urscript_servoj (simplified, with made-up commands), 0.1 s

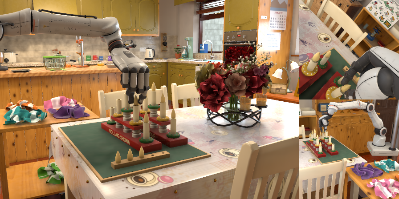R joints -24 32 62 -64 94 52, 732 172 951, -1 1 -100, 62 -78 -2, 0, tips 11 54 176, 33 78 178, 9 64 99, -14 59 88, -31 58 79. Torso joints 333. Camera 695 -863 1136, 8 98 -18, 100 -9 -1
servoj([-0.4252, 0.5520, 1.0862, -1.1177, 1.6458, 0.9152])
rq_move(255)
set_thumb([0.011, 0.054, 0.176])
set_index([0.033, 0.078, 0.178])
set_middle([0.009, 0.064, 0.099])
set_ring([-0.014, 0.059, 0.088])
set_little([-0.031, 0.058, 0.079])
set_torso([0.333])

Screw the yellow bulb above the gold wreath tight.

servoj([-0.4255, 0.5524, 1.0856, -1.1175, 1.6468, 0.9144])
set_thumb([0.023, 0.063, 0.173])
set_index([0.028, 0.069, 0.174])
set_middle([0.009, 0.064, 0.098])
set_ring([-0.014, 0.059, 0.087])
set_little([-0.030, 0.058, 0.079])
